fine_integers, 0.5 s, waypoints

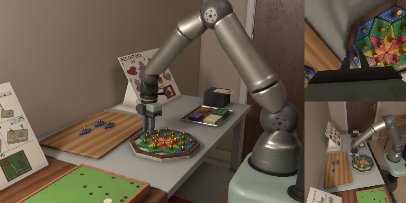R 525 -27 32, 0 0 -100, -92 39 0, 26. Camera -93 1085 526, 46 -84 -28, -88 -48 1
52516,-2679,3214,-17349,26135,13,2615

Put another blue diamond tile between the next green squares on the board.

52546,-2691,4856,-17404,26096,15,2615
